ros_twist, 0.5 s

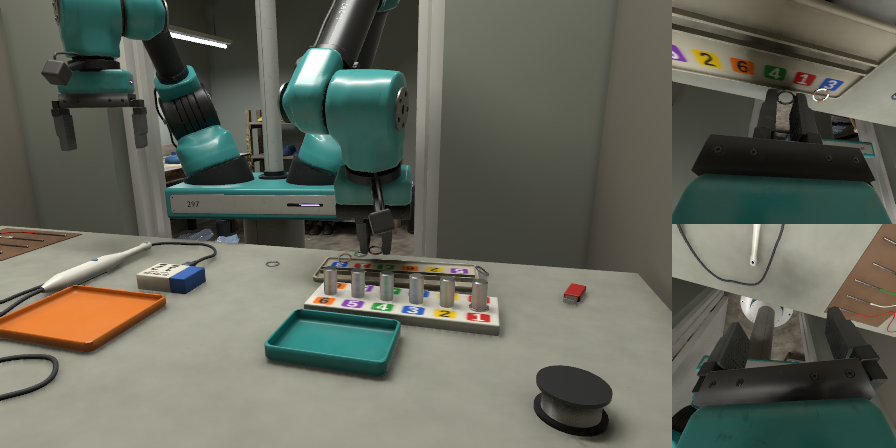R 566 -100 172, 0 0 -100, 31 -95 0, 94. L 618 320 37, -33 2 -94, -5 -100 0, 19. Camera 1236 352 217, -96 -14 -25, -14 99 -2

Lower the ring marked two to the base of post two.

right_twist: {linear: {x: 0.000, y: 0.000, z: 0.000}, angular: {x: 0.00, y: 0.00, z: 0.00}}
right_gripper: {position: 0.094}
left_twist: {linear: {x: 0.125, y: 0.061, z: 0.052}, angular: {x: 0.08, y: -0.28, z: 1.23}}
left_gripper: {position: 0.013}
